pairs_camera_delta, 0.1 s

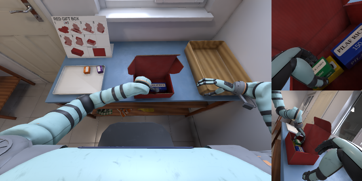R 362 -4 489, -54 32 78, -67 -73 -16, 59, tips 13 3 104, 18 75 105, 4 76 105. L 50 -32 618, 7 44 90, 3 90 -44, 39, tips 13 -13 105, 17 -64 105, 3 -64 105. Base. Head 0 56. Camera 1341, 0 -44 -90

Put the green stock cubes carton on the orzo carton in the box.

R: grip=-1 thumb thumb_x=+0 thumb_y=+0 thumb_z=+0 index index_x=+0 index_y=+0 index_z=+1 middle middle_x=+0 middle_y=-1 middle_z=+0 | L: position x=+0 y=+0 z=+0 grip=+2 thumb thumb_x=+0 thumb_y=+2 thumb_z=+0 index index_x=+0 index_y=-2 index_z=+0 middle middle_x=+0 middle_y=-2 middle_z=+0 | base forward=+0 left=+0 turn_left=+0.0
